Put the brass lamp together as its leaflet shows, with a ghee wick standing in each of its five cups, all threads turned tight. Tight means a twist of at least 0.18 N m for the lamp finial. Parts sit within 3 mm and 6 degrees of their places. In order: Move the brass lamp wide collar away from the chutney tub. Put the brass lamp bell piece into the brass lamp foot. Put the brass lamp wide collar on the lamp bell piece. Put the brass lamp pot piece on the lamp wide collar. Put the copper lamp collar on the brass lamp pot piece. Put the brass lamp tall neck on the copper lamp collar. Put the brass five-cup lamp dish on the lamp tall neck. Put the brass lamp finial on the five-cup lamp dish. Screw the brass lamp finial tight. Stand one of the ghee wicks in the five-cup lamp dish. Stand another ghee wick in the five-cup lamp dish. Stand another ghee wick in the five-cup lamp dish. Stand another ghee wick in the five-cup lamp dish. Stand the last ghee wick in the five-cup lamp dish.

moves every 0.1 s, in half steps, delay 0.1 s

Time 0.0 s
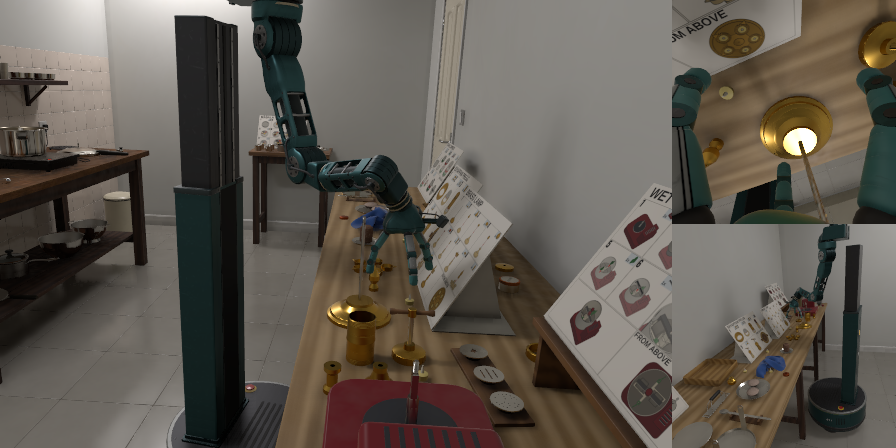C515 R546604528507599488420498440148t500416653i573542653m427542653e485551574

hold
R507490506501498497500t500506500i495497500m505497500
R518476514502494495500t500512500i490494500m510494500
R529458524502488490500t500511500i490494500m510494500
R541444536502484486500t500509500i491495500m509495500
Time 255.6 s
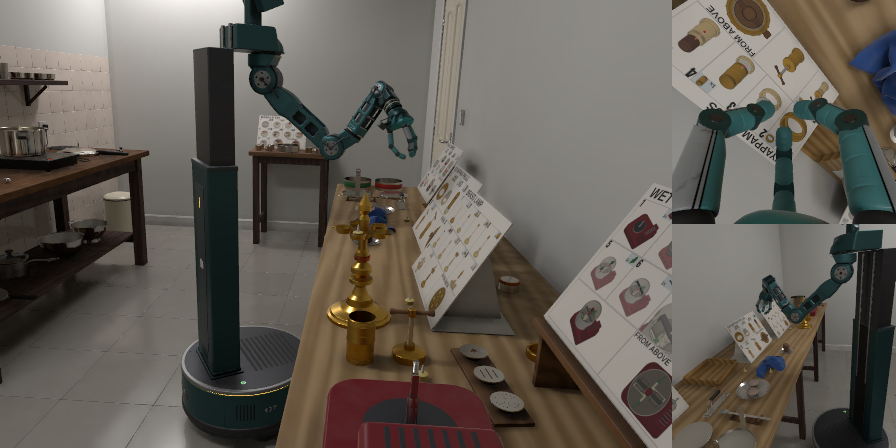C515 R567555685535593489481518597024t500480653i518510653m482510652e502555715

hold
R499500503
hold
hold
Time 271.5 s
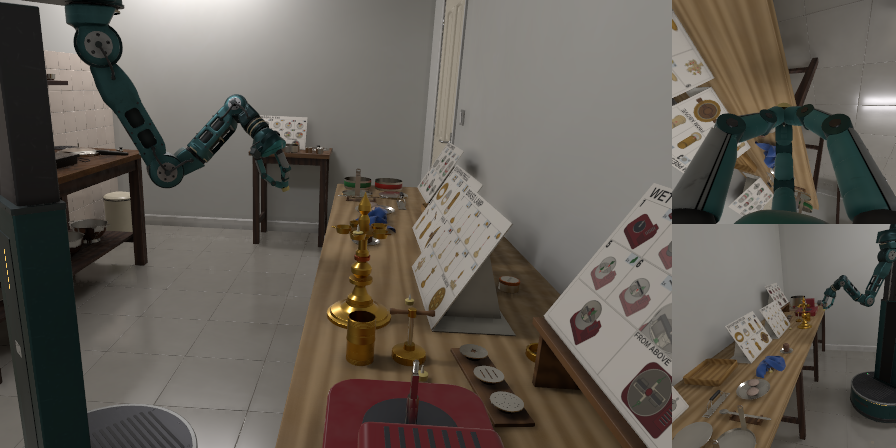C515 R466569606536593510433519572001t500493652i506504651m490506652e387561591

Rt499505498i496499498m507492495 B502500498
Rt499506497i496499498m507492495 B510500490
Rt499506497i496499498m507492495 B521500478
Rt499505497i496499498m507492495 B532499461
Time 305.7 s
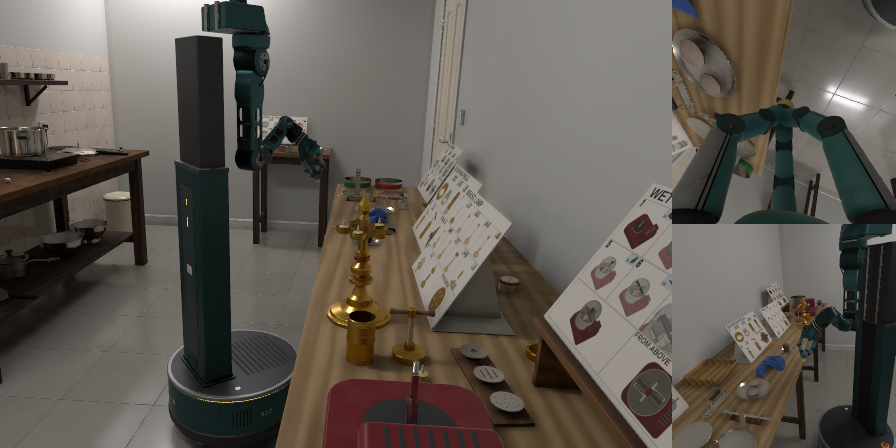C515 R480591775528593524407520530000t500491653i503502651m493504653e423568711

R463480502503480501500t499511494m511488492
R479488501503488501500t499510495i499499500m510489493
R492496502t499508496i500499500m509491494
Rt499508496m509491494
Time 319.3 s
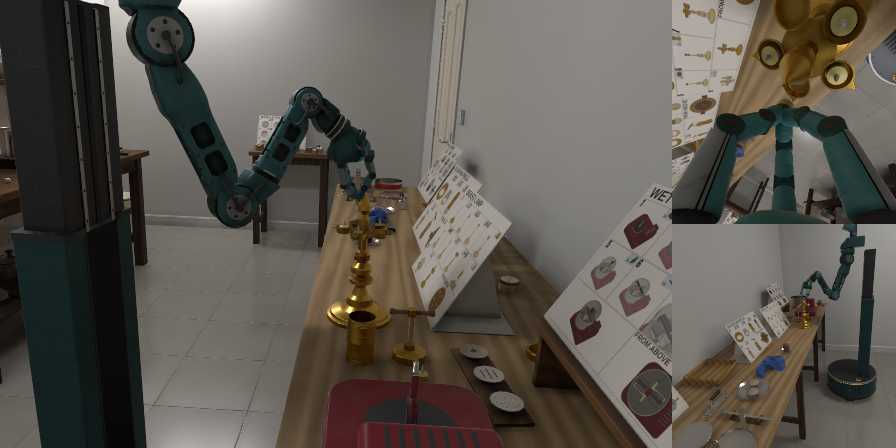C515 R516563539522594525402522505000t500491653i503502651m493504653e449563506

Rt499508496m509491494
Rt499508496m509491494
R499504498t499509495m510490493
R499522498501502502500t499509496m510490493
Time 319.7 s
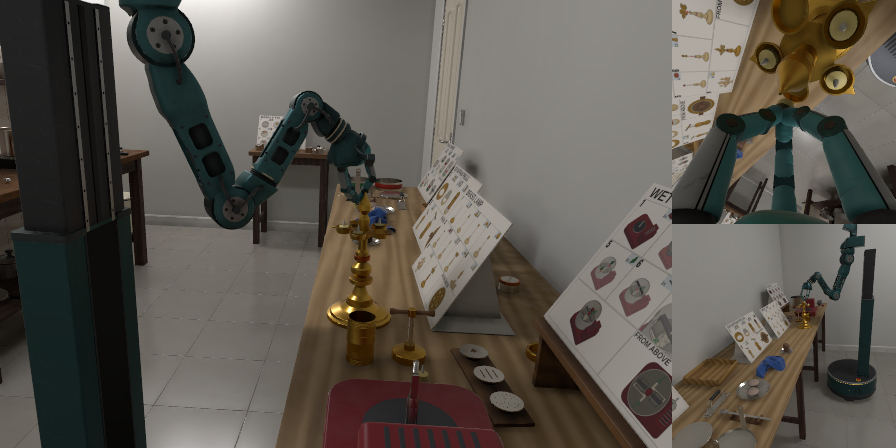C515 R517563539522594525402522505000t500491653i504502652m492504653e448563505

R499538498500502504500t499508495m510491493
R501540497497500504500t499508496m509491494
R502536499t499509495m510491493
R500530500t499509496m510490493
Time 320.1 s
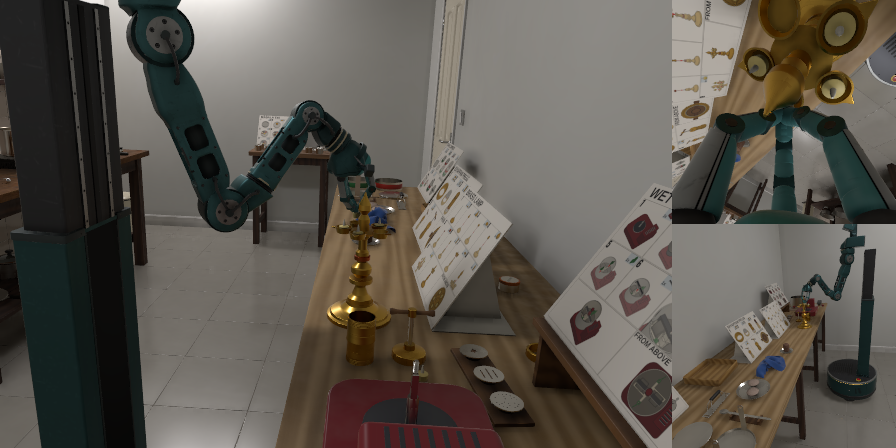C515 R517571539520595524402520505000t500491653i504502652m493504653e444564503

R498520501t499509496m510490493
R498510501t499509496m510491493
R500502500501500502500t499508496m509491493
Rt499509496m510490493
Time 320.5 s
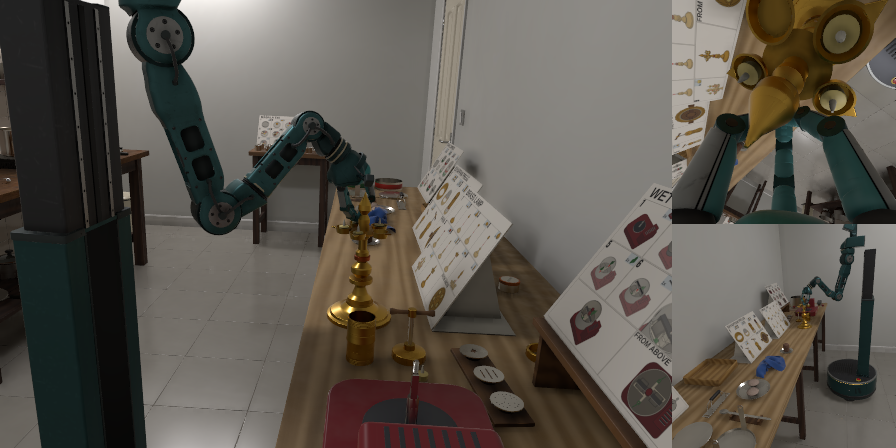C515 R517574539520595524402520505000t500491653i504502651m493504653e443565502

Rt499508496m509491494
Rt499508496m509491494
Rt499508496m508491494
Rt500504498m504496497
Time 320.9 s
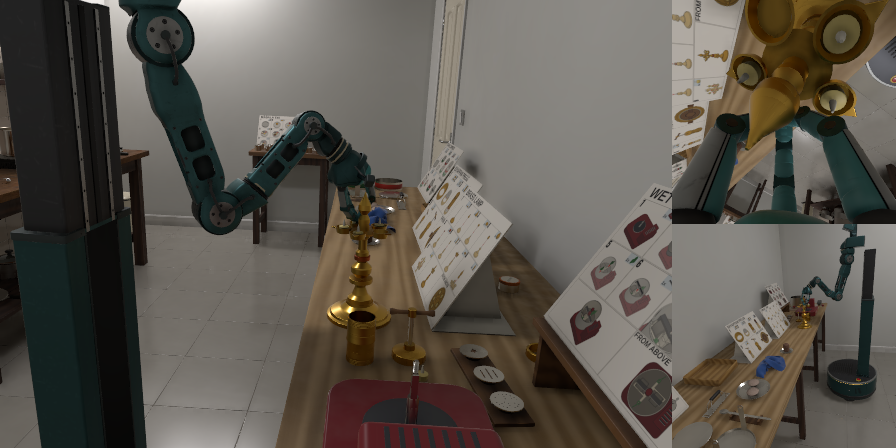C515 R517574539519595525402519505000t500491653i504502651m493504653e443565502

Rt500499500i501500500m500500499
R500502500m499500500
Rt500498500i502501500m499501500
Rt500498500i503502500m498501500
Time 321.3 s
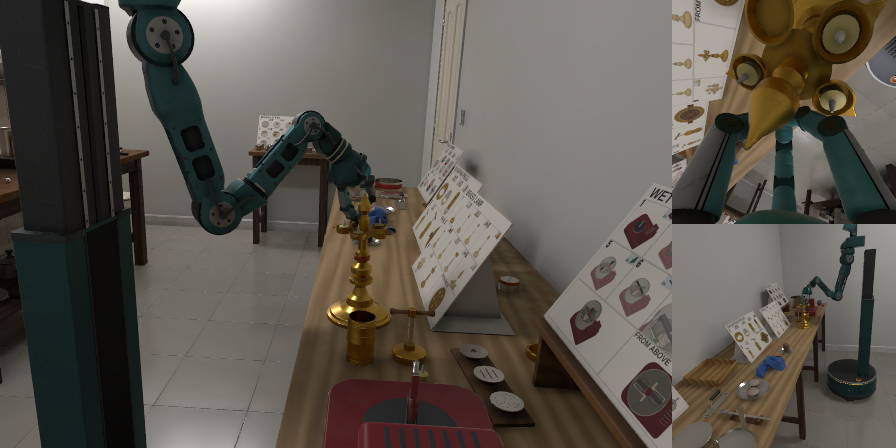C515 R517574539519595525402519505001t500489653i504503651m491505653e443565502

Rt500497500i504502500m497502500
Rt500496499i506504500m496502499
Rt500498499i506503501
hold
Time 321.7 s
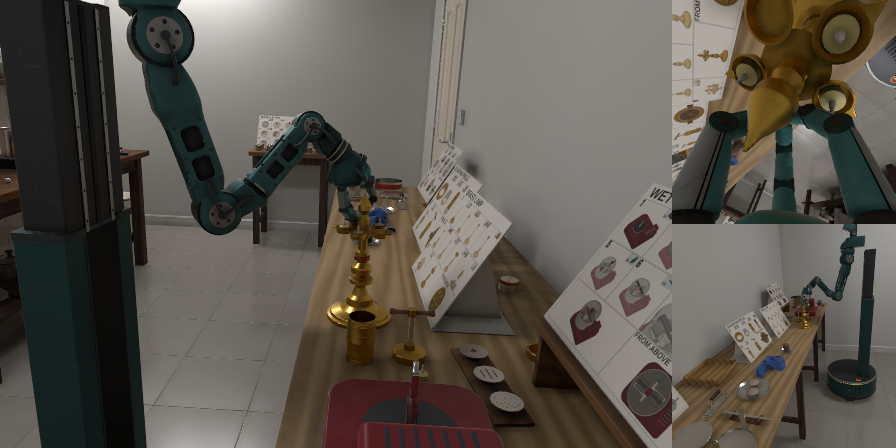C515 R517574539519595525402519505010t500485653i510506651m488507652e443565502

hold
R500486500m501500500
R500464500
R504444503
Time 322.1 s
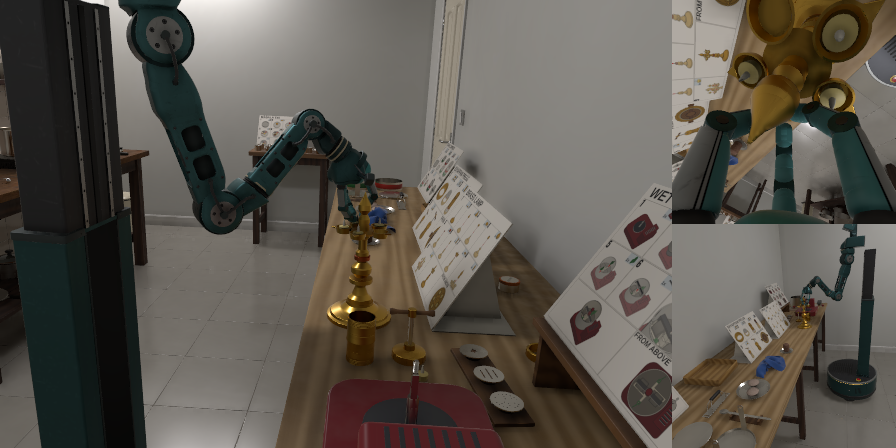C515 R517571539520595525402519505012t500485653i512507652m487507652e445564503

R505430506501502502500
R524430513502508508500
R554438521502518514500
R578460510504526518500
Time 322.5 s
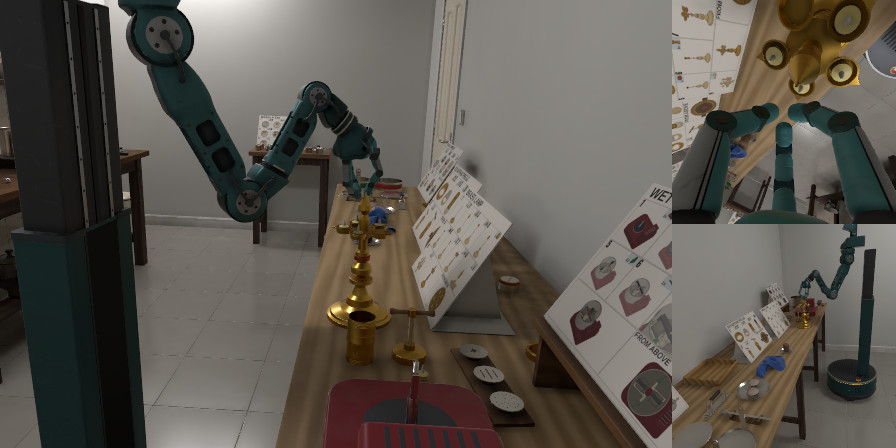C515 R522556541516596525402513512012t500485653i512507652m488507652e461556511

R588488485505530520500
R587510454503532516500
R578522432503534512500
R565530418502536510500
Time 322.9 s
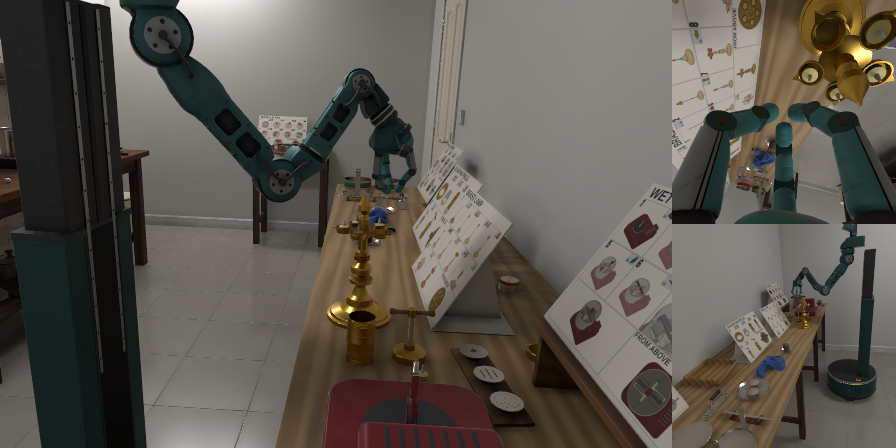C515 R539556536509596525405501532012t500485653i512507652m488507652e472549512

R554538412500534509500
R546542410498534505500
R537544409497534504500
R527548407495534504500
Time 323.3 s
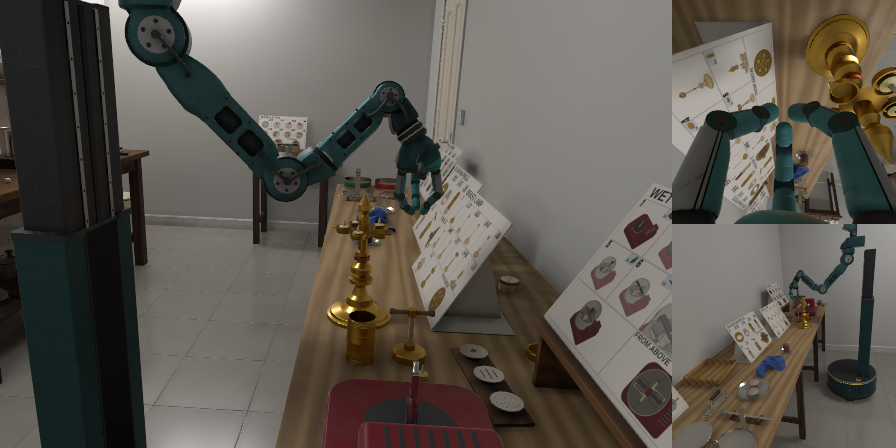C515 R551566514510597522419495559012t500485653i512507652m488507652e478547502

R521550406494534505500
R515552406494534505500
R509552407493534503500
R502556411490534502500
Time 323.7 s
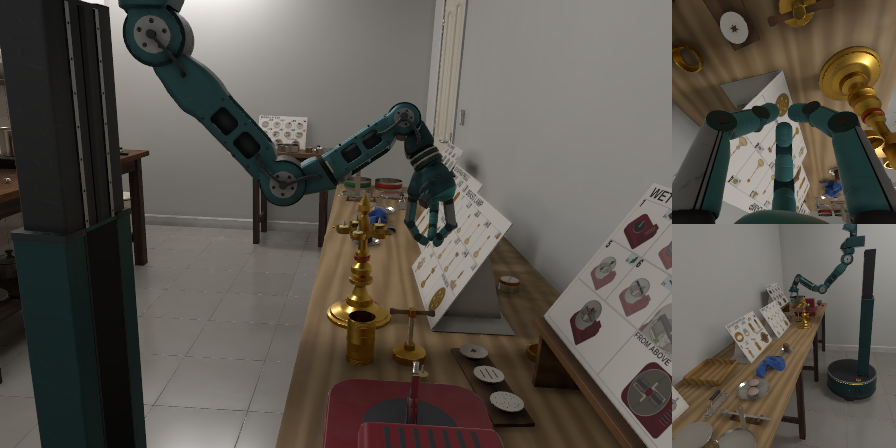C515 R554577493510598515437494578012t500485653i512507652m488507652e478548494

R496560413488532503500
R491564416488532503500
R488568419488530503500
R484572430488528503500
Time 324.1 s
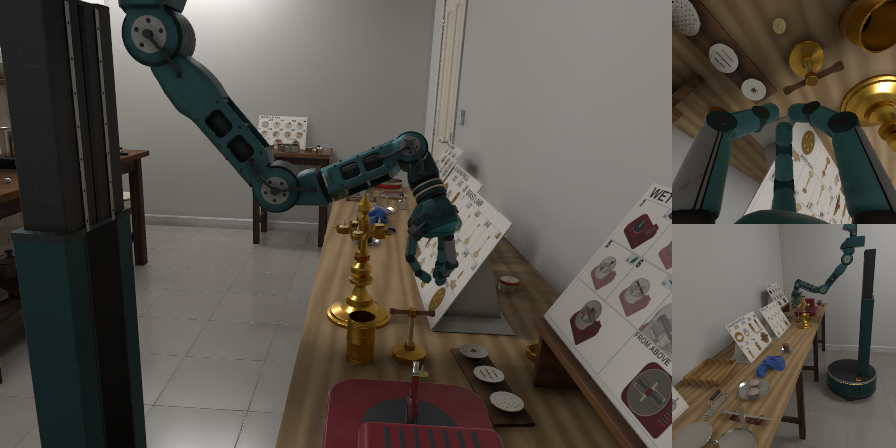C515 R553591474510599505458499591012t500485653i512507652m488507652e475549489

R481574441487524502500
R483564455489518501500
R487550473494512501500
R492530488496506500500
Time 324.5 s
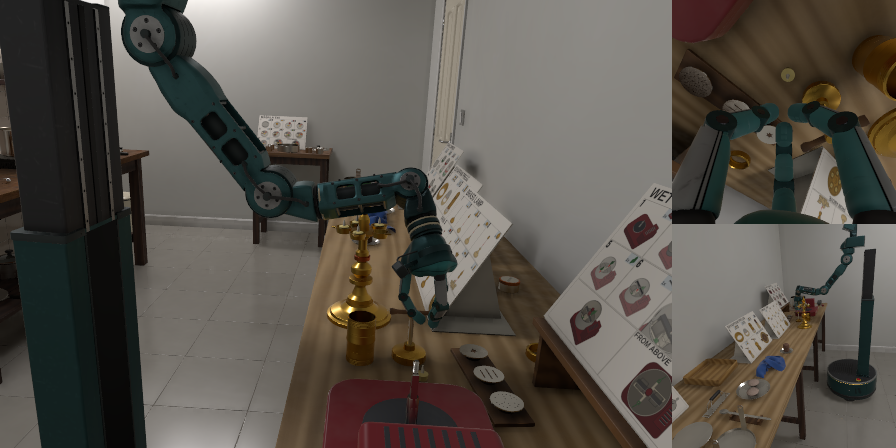C515 R549605463508600497471505596012t500485653i512507652m488507652e473551487

hold
hold
hold
R500500500
R500504500t500497500i504502500m497502500
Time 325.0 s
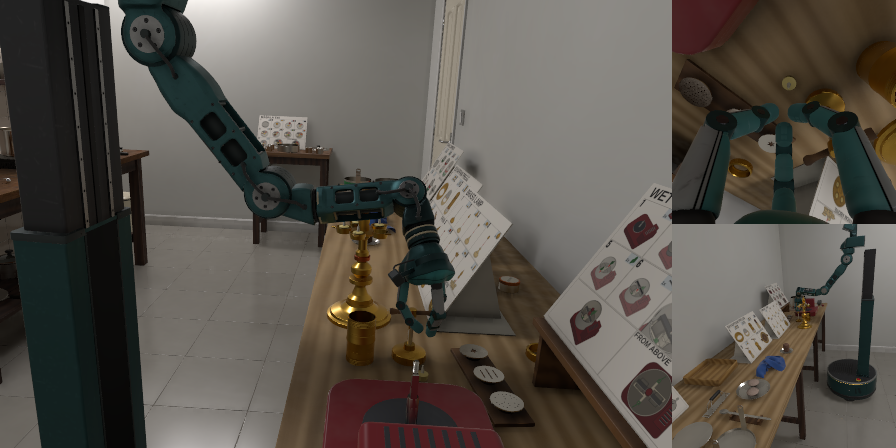C515 R549607463508600496472506596012t500485653i512507652m488507652e473551487

R500524500t500495500i506503500m494503500
R500546500t500495500
R498564501501500502500
R500568500
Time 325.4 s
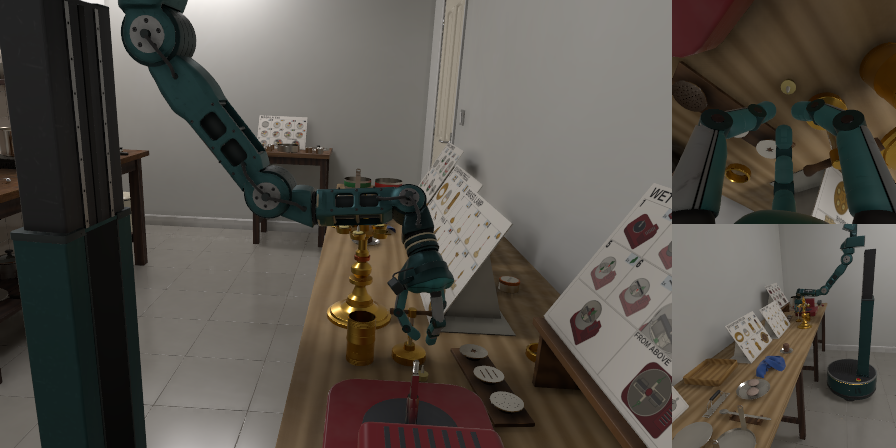C515 R549614463508600496471506596022t500480653i517510652m483510652e474551487

R500558500
R500542500
R500530500
R500524500
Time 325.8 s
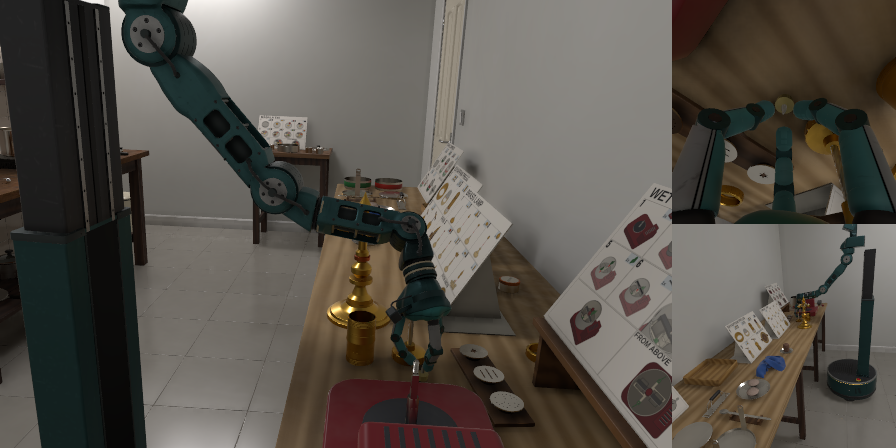C515 R549626463507600496472506596024t500480653i517510652m482510652e477548487

R500514500
hold
hold
hold
